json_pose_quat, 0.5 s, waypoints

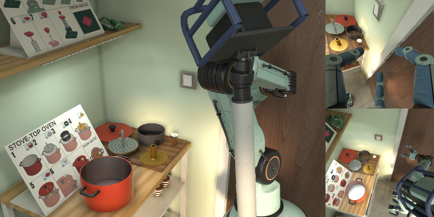R 163 -276 370, 78 -42 -47, -53 -83 -15, 74, tips 0 -45 146, 39 22 146, -39 22 146. Base. Camera -326 967 900, 52 -74 -42, -82 -57 0
{"arm": {"position": [0.163, -0.276, 0.370], "rotation": [0.081, 0.809, -0.279, 0.511], "gripper": 0.074, "thumb": [0.000, -0.045, 0.146], "index": [0.039, 0.022, 0.146], "middle": [-0.039, 0.022, 0.146]}, "base": [0.000, 0.000, 0.000]}

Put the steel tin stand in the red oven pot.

{"arm": {"position": [0.162, -0.276, 0.370], "thumb": [0.000, -0.046, 0.146], "index": [0.039, 0.022, 0.147], "middle": [-0.039, 0.022, 0.147]}, "base": [0.011, -0.011, 0.000]}
